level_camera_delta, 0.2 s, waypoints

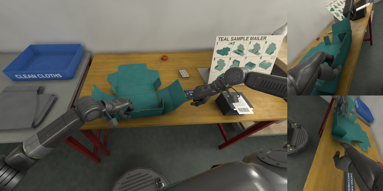R 297 514 352, 17 98 -5, -95 18 26, 0, tips 31 81 91, 26 143 97, 5 40 64, -9 37 59, -21 37 55. L -74 534 302, 19 98 2, -63 14 -77, 0, tips 33 -47 119, 25 -57 121, 5 -43 109, -12 -105 122, -28 -103 103. Base. Head -17 48. Camera 572, 1 78 63, 100 -2 0

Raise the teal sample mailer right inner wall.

R454473495500501501500t500500499i501501499m500500501r499499500l500500500 L500506499498500500500t490477486i496514493m500502500r500500500l500500500 B500500500 E501500
